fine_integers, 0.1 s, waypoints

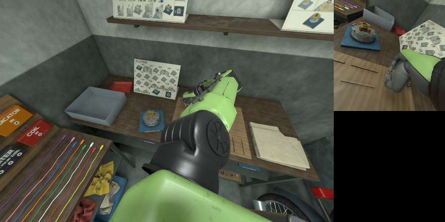R 182 -664 93, 2 12 -99, 100 -5 1, 2, tips 18 33 106, 19 55 109, 6 45 65, -10 43 57. Base. Head -66 52. Camera 80 -69 762, 25 -56 -79, -91 -41 0
18226,-66403,9325,-22184,-21092,-1480,155,1803,3345,10635,1925,5500,10855,632,4500,6491,-1006,4263,5707,0,0,0,-11527,9089

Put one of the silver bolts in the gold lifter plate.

25257,-62171,12377,-18705,-24138,-1387,0,1762,3489,10455,1996,4923,10511,634,4499,6501,-1003,4220,5611,21,0,-9,-11461,9089
